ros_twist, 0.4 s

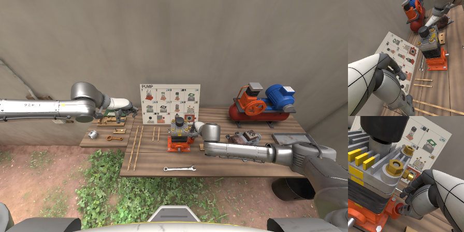R 559 -119 108, 0 15 -99, 100 0 0, 18, tips 16 37 136, 28 75 139, 8 67 137, -11 44 65. L 551 235 277, 0 0 -100, -61 79 0, 24, tips 15 -23 122, 17 -79 124, 7 -47 80, -11 -43 71. Base. Head 0 49. Camera 135 1 780, 66 0 -75, 0 -100 0

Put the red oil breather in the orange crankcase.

right_twist: {linear: {x: -0.007, y: -0.077, z: 0.106}, angular: {x: -0.10, y: -0.02, z: 0.50}}
right_gripper: {position: 0.104}
right_thumb: {thumb_x: -0.005, thumb_y: -0.040, thumb_z: -0.006}
right_index: {index_x: -0.007, index_y: 0.036, index_z: -0.008}
right_middle: {middle_x: -0.005, middle_y: 0.041, middle_z: -0.004}
right_ring: {ring_x: 0.000, ring_y: 0.000, ring_z: 0.007}
left_twist: {linear: {x: -0.002, y: 0.001, z: 0.001}, angular: {x: 0.00, y: 0.00, z: 0.00}}
left_gripper: {position: 0.046}
left_thumb: {thumb_x: -0.007, thumb_y: 0.029, thumb_z: 0.027}
left_index: {index_x: -0.001, index_y: -0.031, index_z: 0.026}
left_middle: {middle_x: 0.000, middle_y: 0.000, middle_z: 0.000}
left_ring: {ring_x: 0.000, ring_y: 0.000, ring_z: 0.000}
cmd_vel: {linear: {x: 0.000, y: 0.000}, angular: {z: 0.000}}
head: {pan: 0.00, tilt: 0.00}
